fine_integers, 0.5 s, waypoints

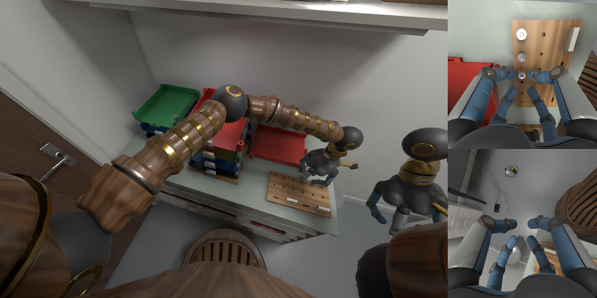R 244 -536 237, -46 -24 -85, 56 67 -49, 38, tips 0 -29 179, 29 0 179, 0 29 179, -29 0 179. L 468 -382 97, -1 0 -100, -83 -56 1, 39, tips 0 29 179, 30 0 179, 0 -29 178, -29 0 178. Base. Head 5 54. Camera 108 1 764, 59 6 -81, 9 -100 0
24384,-53609,23653,-9956,-25338,5724,3812,0,-2908,17875,2915,-7,17883,-17,2864,17877,-2910,12,17869,46800,-38174,9662,27713,-14657,-46,3907,0,2950,17863,2969,37,17905,10,-2917,17841,-2946,-5,17841,0,0,0,922,9370

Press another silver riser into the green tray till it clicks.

24385,-53615,23643,-9959,-25340,5719,3768,0,-2967,17884,2954,-41,17923,-39,2863,17881,-2895,20,17869,47046,-38187,4685,27762,-14685,39,3951,0,3003,17832,2959,37,17909,10,-2900,17811,-2995,-5,17802,10,-9,1,922,9370
